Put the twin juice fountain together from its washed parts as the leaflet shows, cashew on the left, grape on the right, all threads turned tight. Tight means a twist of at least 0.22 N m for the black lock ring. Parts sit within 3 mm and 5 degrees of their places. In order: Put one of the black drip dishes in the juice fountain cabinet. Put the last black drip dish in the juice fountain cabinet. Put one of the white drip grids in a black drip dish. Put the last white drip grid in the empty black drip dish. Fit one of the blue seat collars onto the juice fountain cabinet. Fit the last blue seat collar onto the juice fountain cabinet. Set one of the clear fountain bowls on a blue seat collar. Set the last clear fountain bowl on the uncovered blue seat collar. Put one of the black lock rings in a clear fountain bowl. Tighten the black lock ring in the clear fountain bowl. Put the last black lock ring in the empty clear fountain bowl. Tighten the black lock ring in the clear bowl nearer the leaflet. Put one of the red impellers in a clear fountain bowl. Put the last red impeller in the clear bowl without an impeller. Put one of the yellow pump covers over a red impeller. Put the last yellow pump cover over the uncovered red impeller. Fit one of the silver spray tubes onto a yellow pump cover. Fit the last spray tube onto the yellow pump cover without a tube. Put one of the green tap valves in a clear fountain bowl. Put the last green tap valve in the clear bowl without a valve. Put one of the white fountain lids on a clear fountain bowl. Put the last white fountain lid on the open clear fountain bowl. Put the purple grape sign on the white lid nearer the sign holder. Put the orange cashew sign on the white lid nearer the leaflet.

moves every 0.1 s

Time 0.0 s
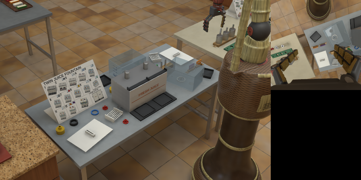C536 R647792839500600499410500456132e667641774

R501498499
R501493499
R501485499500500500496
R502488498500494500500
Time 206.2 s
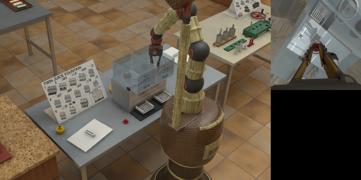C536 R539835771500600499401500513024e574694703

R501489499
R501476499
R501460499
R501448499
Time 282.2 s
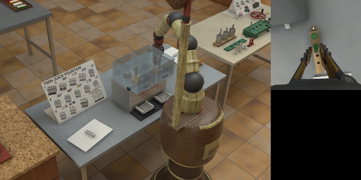C536 R547874840500600500441500581029e567736761

hold
R500498498500500500477
hold
R500498499
hold
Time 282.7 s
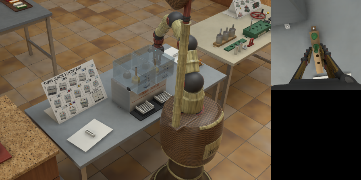C536 R547874839500600499441500580026e567736761

hold
hold
hold
hold
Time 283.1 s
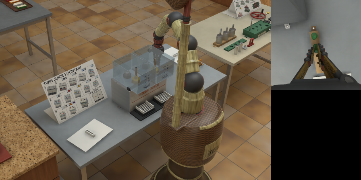C536 R547874840500600499441500581012e567736761

hold
hold
R500488499
R500476499
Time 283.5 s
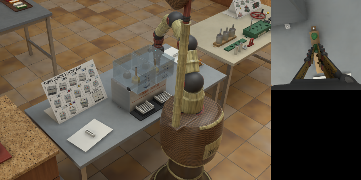C536 R547873840500600499441500581011e567736761

R500459499
R500448497
R500438497
R500436494500498500500
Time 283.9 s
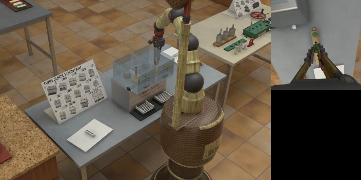C536 R547852839500600500441500580011e569724754

R501438486500494500500
R501440477499489500500
R502443469499486500500
R502445465499484499500
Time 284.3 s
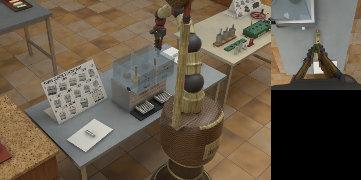C536 R548827831499600501430499571011e572709739

R502447462499483499500
R501448461499483500500
R502448461499482500500
R502449459499481499500
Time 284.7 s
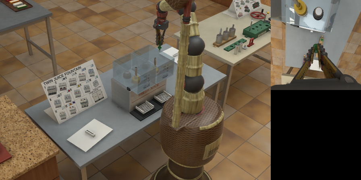C536 R549806815499600501414499551011e576696720

R502453456499480499500
R502457452499479500500
R503462448498476500500
R503467444498474499500
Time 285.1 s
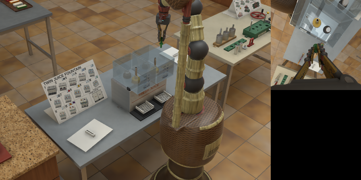C536 R550788795499600501402499522011e581687699

R503474441499473499500
R503481439499472500500
R504490437499472500500
R504499439498472500500
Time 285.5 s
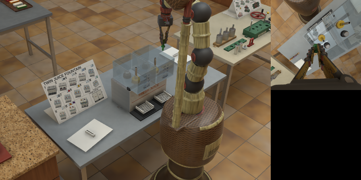C536 R551780770499600502402499482011e589684674

R503521454498479500500
R502542473498487500500
R501557489499494500500
R501559498500498500500
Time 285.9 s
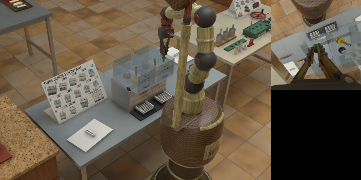C536 R552795756499600500408499461011e591686669

R502553500
R502544499
R502532498
R501520499
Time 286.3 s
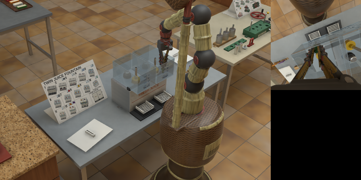C536 R552816756500600500408499461011e588688677

R501509499
hold
hold
hold
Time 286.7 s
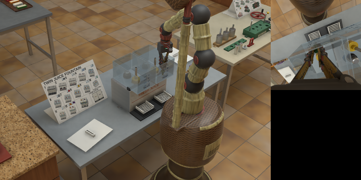C536 R552818756499600500408499461011e587688678

hold
hold
R502499501
hold
hold
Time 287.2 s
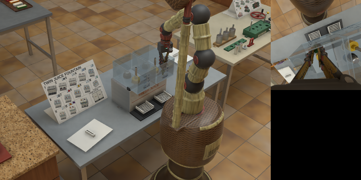C536 R552818756499600500408499461011e587688679

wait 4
R501500499
R501502499
R500503498499500500500
R500504499
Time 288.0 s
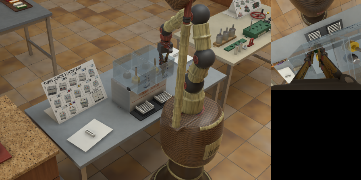C536 R552820756499600500408499461011e587688680

R501504499
R501504499
R501504499
R501504499
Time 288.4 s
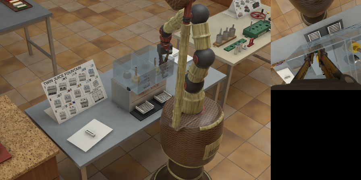C536 R552822756500600499408499461011e586688681

R501504500
R501504500
R501505500
R501505499
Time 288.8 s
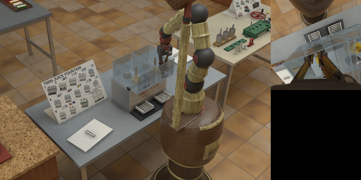C536 R552824756500600499408499461011e585689683

R501504499
R501504499
R501504500
R501504500
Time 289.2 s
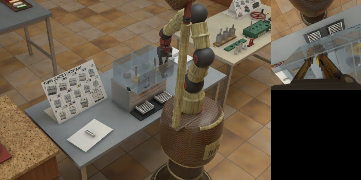C536 R552827756500600499408499461011e585689684

R501504500
R501504499
R501504499
R501504499
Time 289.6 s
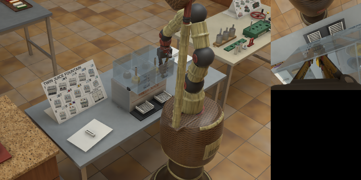C536 R552829756500600499408499461011e584690686

R501503500
R501503500
R501502500
hold
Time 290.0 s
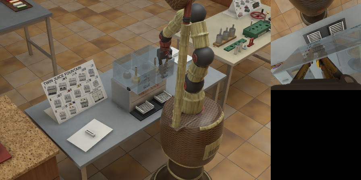C536 R552831756500600499408499461011e583690687

hold
R501500499500500500510
R501500499500500500508
hold
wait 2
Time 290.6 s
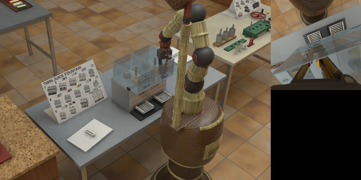C536 R552831756500600499408499461016e583690687

R501498500
hold
hold
hold
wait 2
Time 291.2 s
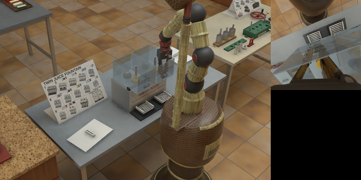C536 R552831756500600499408499461020e583690687

R501489499
R501478499
R501463499
R501452499
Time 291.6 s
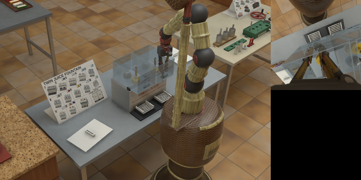C536 R552823756500600499408499461020e586688681

R501443500
R500441502
R498447514
R496457529499501499510
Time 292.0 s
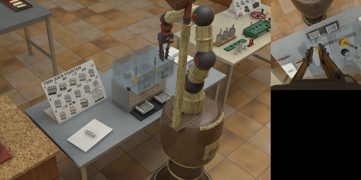C536 R552799758499600500408499461020e590686672

R493476545499502499500
R491493556500503500500
R491505560500503500500
R492507560500503500500
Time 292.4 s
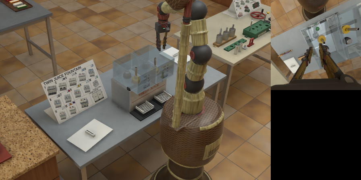C536 R547794780500600499407500464029e583686690

R492507559501503500500
R491507558
R491509558502502500500
R491513556502503500500
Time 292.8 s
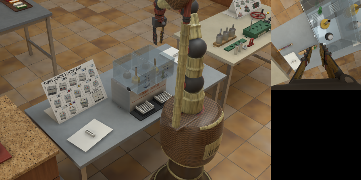C536 R543797805500600498406500467030e576692713

R492526547
R494541535502502500500
R496552524
R497556518
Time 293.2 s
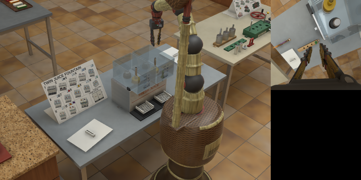C536 R541813822501600499405500470030e571702730

R497558515501501501500
R497559514
R498559514
R498557512
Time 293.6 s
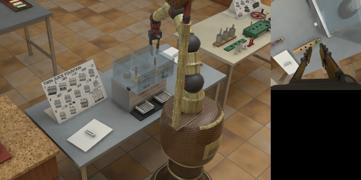C536 R539839829500600499404500471030e567714744

R499551507
R499543504502501500500
R500531501
R500520499
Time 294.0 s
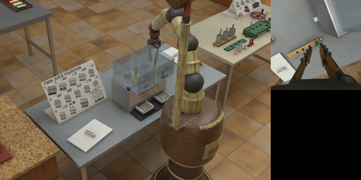C536 R539857832501600499404500471030e564724752

R500509498
hold
R500499499
hold
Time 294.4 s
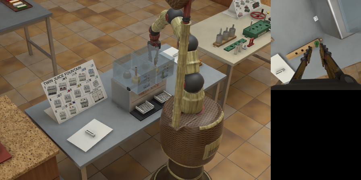C536 R539860831500600500404500472030e564725752

hold
hold
R500498498
R499497498
R499497498
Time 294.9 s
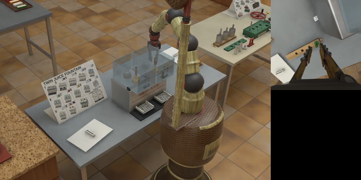C536 R539860831500600500404500472030e564725752

hold
hold
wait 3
R499506498
R498515498
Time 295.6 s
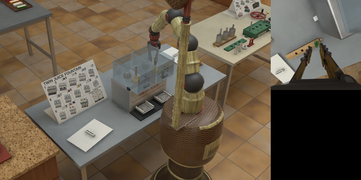C536 R539861831500600500404500472030e564726753

R498523498500500501500
R499525499
R500521498
R500514498
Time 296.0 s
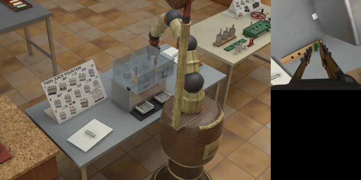C536 R538872831499600500404499472030e563732756

R500506498
hold
hold
R500498499500500500477
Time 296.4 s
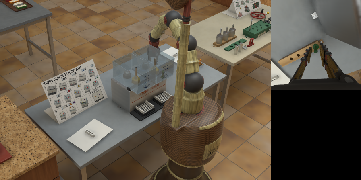C536 R538874831499600500404499472030e563733757

hold
hold
hold
hold
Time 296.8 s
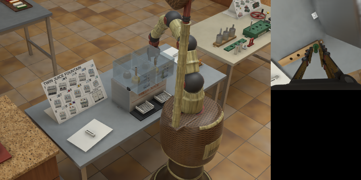C536 R538874831499600500404499472020e563733757

hold
hold
hold
hold
